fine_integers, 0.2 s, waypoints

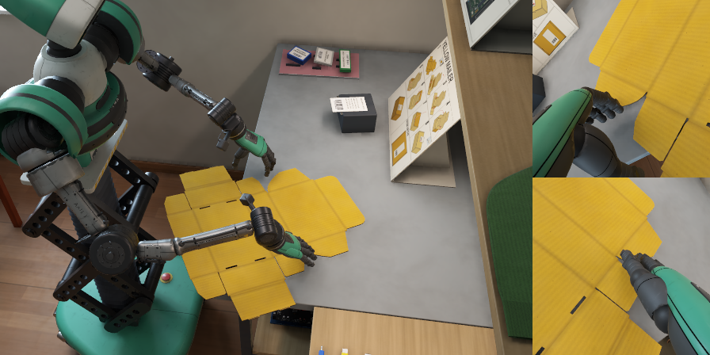R 531 -176 844, -27 -7 -96, 75 61 -26, 30, tips 55 104 75, 27 143 97, 5 153 102, -18 145 98, -39 120 89. L 415 162 841, -14 6 -99, -99 -6 14, 80, tips 15 1 124, 21 -94 126, 4 -94 125, -13 -95 122, -28 -96 107. Base. Camera 646 -1051 2000, -11 71 -70, 99 14 -1
53065,-17590,84419,-12712,-26226,2747,2953,5511,10374,7475,2664,14318,9715,475,15336,10174,-1787,14467,9754,-3912,11954,8943,41474,16178,84145,22330,-21164,-2188,7993,1503,76,12446,2101,-9399,12557,377,-9433,12516,-1265,-9487,12161,-2774,-9562,10678,0,0,0

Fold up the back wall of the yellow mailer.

53158,-17661,82183,-12839,-26215,2776,2989,5535,10370,7431,2659,14322,9709,479,15340,10167,-1794,14481,9738,-4011,12254,8543,41417,16247,82811,22341,-21170,-2175,7998,1510,68,12449,2094,-9466,12547,381,-9451,12517,-1261,-9504,12160,-2726,-9488,10684,12,-8,-1
